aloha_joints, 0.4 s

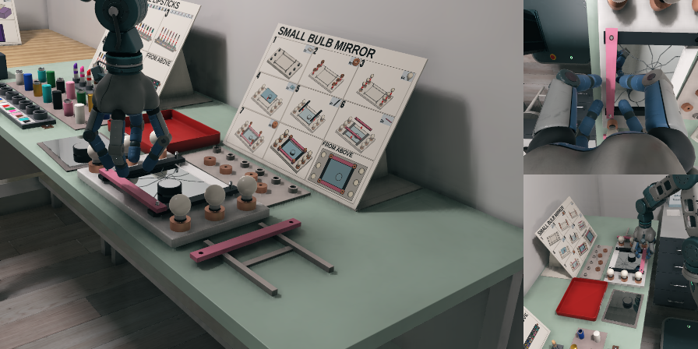R joints -47 90 15 124 0 41 0, 404 -96 88, 0 0 -100, 73 -68 0, 48, tips 0 -34 158, 33 0 157, 0 34 157, -34 0 157. Torso joints 587. Camera -69 -1047 501, 58 72 -38, 79 -62 4
[-0.817, 1.570, 0.264, 2.167, 0.003, 0.711, -0.006, 0.30, 0.000, -0.034, 0.158, 0.033, 0.000, 0.157, 0.000, 0.034, 0.157, -0.034, 0.000, 0.157, 0.587]

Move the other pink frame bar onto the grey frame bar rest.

[-0.818, 1.568, 0.285, 2.172, 0.005, 0.687, 0.009, 0.30, 0.000, -0.034, 0.158, 0.033, 0.000, 0.157, 0.000, 0.034, 0.157, -0.034, 0.000, 0.157, 0.587]
